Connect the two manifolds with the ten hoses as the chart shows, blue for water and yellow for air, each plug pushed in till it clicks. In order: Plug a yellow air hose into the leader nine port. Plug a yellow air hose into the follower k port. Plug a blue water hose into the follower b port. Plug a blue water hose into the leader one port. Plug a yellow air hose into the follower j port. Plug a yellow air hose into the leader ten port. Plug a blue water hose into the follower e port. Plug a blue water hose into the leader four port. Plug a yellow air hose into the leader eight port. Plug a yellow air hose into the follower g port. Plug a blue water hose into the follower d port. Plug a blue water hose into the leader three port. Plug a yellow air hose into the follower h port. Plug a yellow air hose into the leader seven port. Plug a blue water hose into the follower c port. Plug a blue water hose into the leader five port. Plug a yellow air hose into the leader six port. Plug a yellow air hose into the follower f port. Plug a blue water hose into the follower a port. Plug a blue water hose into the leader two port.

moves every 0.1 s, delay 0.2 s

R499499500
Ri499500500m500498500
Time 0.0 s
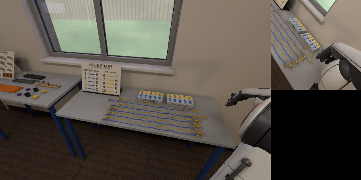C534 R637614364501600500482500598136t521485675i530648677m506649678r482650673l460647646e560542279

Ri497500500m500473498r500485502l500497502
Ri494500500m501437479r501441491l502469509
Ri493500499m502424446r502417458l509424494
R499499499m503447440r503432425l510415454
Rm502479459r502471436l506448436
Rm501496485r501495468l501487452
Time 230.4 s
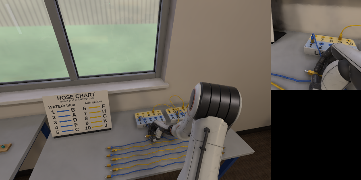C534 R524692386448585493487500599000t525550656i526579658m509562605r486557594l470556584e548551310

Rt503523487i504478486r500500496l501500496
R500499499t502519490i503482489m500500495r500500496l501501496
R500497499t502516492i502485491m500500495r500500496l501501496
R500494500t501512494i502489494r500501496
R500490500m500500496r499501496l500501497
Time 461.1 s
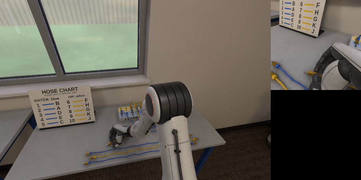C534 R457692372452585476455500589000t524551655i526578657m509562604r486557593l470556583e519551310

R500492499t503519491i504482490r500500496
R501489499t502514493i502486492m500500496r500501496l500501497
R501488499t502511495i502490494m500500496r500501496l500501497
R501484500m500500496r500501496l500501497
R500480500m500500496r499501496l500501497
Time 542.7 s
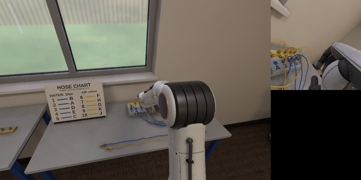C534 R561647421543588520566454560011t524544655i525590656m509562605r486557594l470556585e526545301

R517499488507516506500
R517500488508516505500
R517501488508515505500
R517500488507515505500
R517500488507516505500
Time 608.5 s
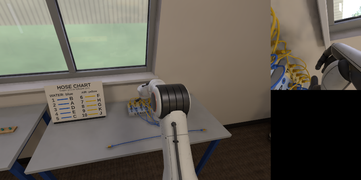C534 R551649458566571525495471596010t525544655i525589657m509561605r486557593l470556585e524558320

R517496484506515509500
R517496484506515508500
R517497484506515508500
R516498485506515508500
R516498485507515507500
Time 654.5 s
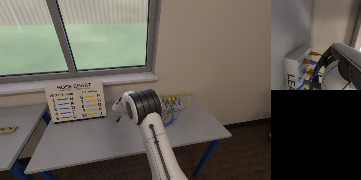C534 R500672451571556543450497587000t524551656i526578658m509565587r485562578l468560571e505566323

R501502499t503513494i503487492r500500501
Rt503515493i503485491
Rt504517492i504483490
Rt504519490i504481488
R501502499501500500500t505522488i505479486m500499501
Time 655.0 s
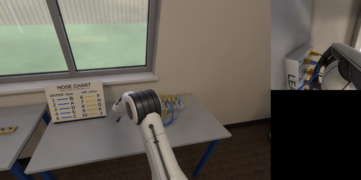C534 R500673451571556543450496587000t524551656i526578658m509565588r486562579l468560572e505567324

R502504498504500499500t505523487i505478485
R501507496506500499500
R500509496505500499500
R501510497
R501510497501500499500
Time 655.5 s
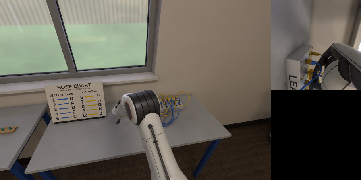C534 R500673451571553546450492586000t524551655i526578658m509564589r486562579l468560572e504567324

R501512496501500499500
R502513496502500499500t504523488
R502513496502500499500
R503513497498500499500
R503513499493500500500
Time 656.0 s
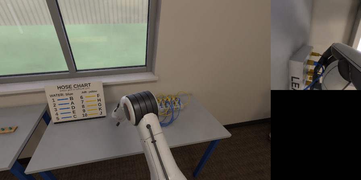C534 R500675451572550549450487586000t522552655i526579658m509564589r486562579l468560572e503569325

R504512500493500502500
R505511499495500503500
R504508499498500501500
R504505499501500498500
R504501499
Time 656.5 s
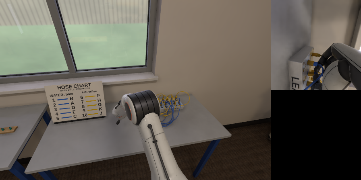C534 R500675451570555546450492586000t520552655i526579658m509564589r486562579l468560572e504568325

R504498499
R504498500
hold
hold
Rt503516492i503483490
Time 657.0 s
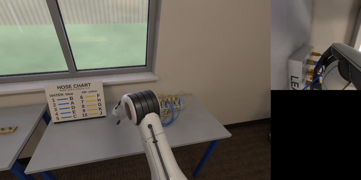C534 R500675451571553546450492586000t522552655i526578658m509564589r486562579l468560572e504568324

Rt501505498i501495497
Rt500499500i500501500
Rt500498500i500502500
Rt500497500i500503500
Rt500497500i500503500
Rt501495500i499507500m500499503r500499502l500499502
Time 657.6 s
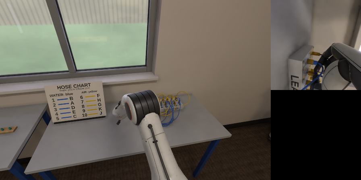C534 R501675451571553546450492586000t522550655i526580658m509564589r486562579l468560572e504568324

Ri499505499m500499508r500497505l500499504
Rt502499500m500499508r500497509l501498505
Rt501502500i500500499m499500509r500499506l502497508
R501498499t501502500m500500503r500500503l501499504
R502494500498499501500m500500503r500500503l500500502
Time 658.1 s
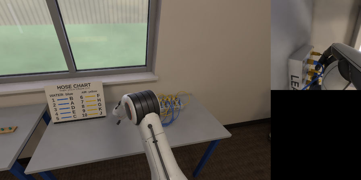C534 R501675451571553546450492586007t523546655i525586658m509562596r486559585l468558576e504568324

R503490501497498501500m500500503l500500502
R504488501497498500500r500500503
R503490500497498500500m500500503r500500503l501500502
R502493500498499501500m500500503l501500502
Rr500499502
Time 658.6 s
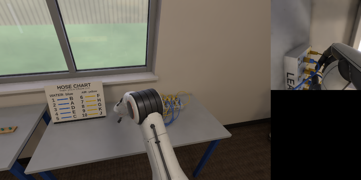C534 R501672451570555546448495585005t524548655i525586657m509562602r486558591l469556582e506566323

R501499500500500500500l501499501
Rr500499501l501499501
R500499499t500503500i500496500
Rt500505500i500494500
hold
Rt500504499i501494499
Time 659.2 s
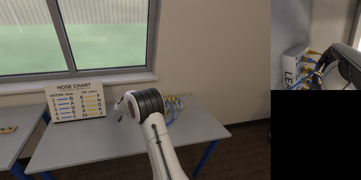C534 R502670451569556545448496585004t524548655i525586657m509562605r486557594l470555584e507564322

Rt500503499i501494499
Rt500503500i501494500
Rt500503500i500495500
Rt500504500i500495499
Rt500505499i501494498
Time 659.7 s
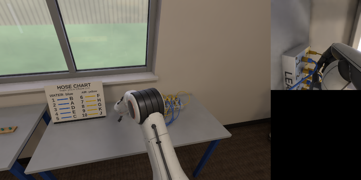C534 R502670451569556545448496585000t524554655i526576658m509562605r486557594l470555584e507564322

Rt500501499i500498499
Rt502509495i502490494m500500498r500500498l500500498
Rt503517491i504483489m500499495r500500496l500500496
Rt504522488i505479486r500500496l501501496
R501502499t503521488m500500495r500500496l501501496
R502505499m500500495r500500496l501501496
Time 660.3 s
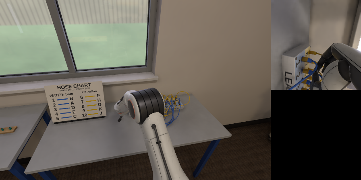C534 R502670451569556545448496585000t524556654i527574657m509561603r486557592l470555582e507564322

R502507498r500501496
R501509497m500500496r500501496l500501497
R501512496m500500496r500501496l500501497
R501514496m500500496r500501496l500501497
R502514497m500501496r499501496l500501497
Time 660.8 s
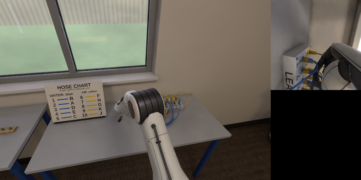C534 R502671452569556546448495585000t524557654i527573657m510561596r486558586l470557577e507565323

R502512499r499501497l500501498
R503512498m500502498r499502498l500501499
R504513497
R503514496r500502499
R502514495
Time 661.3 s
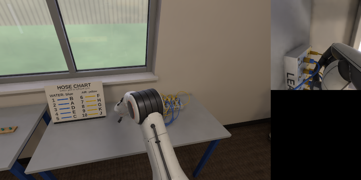C534 R501672452569556546448495585000t524556654i527573656m510563590r486559580l469559573e506566324

hold
R501514496
R501509498
R501505499
R501504499
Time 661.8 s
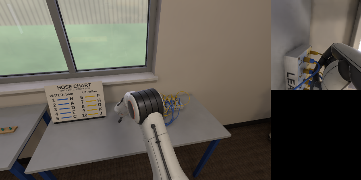C534 R501672452569556546448495585000t524556654i527574656m510564589r486561580l469559572e506566324

hold
hold
R501502498
R501499498t502512493i502489492m499500503r500499502l501499502
R498496496t501498498i500505498m499499510r500497509l502496505
R494492494t501489500i499514500m499500510r500499509l501497511
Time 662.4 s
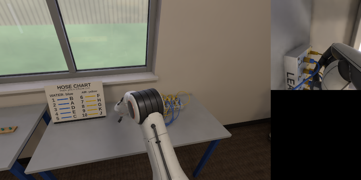C534 R502672451569556545448496585000t524556654i527574656m510564589r486561580l469559572e506565323

R487485490t501487501i498515501m500499506r500499506
R482479487m500500503r500500503l500500506
R482478487t500497500i499503500m500500503r500500503
R485477488m500500503r500500503
R491469486t500501500i500499500m500500503
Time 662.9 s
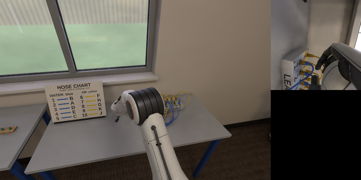C534 R496666447569556546447496585010t525544654i525589657m509562600r486558589l470556584e505562319

R498462483m500500503r500499502
R514465482499499500500m500500503
R531474483499499500500
R542484484500499500500
R545492482500499500500
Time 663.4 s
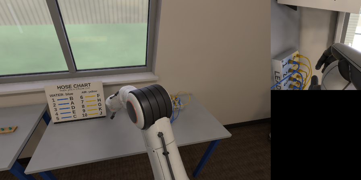C534 R494650439569556546446496584010t525545654i525590657m509562604r486558593l470556585e509552307

R546498481
R546500481499500500500
R545502482499499500500
R543504482
R534508485
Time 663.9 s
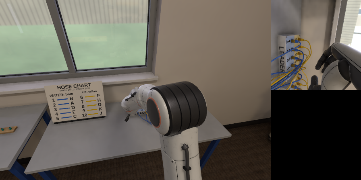C534 R514646431567556548444496583010t525545654i525590657m509562605r486557593l470556585e520543296

R523509490
R511505495
R504502498
hold
hold
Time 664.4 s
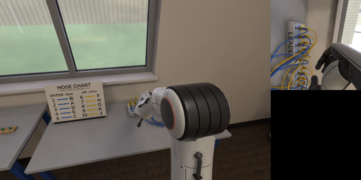C534 R532649424567556549443496582010t525545654i525590657m509562605r486557593l470556585e526541292

hold
hold
R500498499
hold
hold
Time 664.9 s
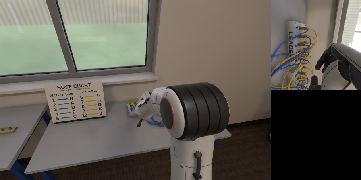C534 R532649424567556548444497583010t525545654i525590657m509562605r486557593l470556585e525541292

hold
hold
hold
hold
hold
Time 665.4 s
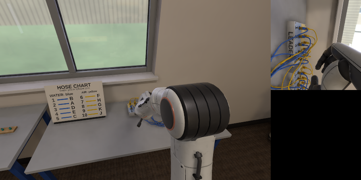C534 R532649424567556548444497583010t525545654i525590657m509562605r486557593l470556585e525541292

hold
hold
hold
hold
hold
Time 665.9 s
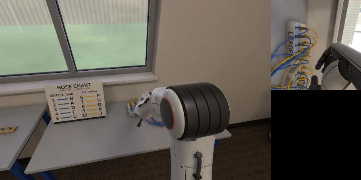C534 R532649424567556548444497583010t525545654i525590657m509562605r486557593l470556585e525541292

done
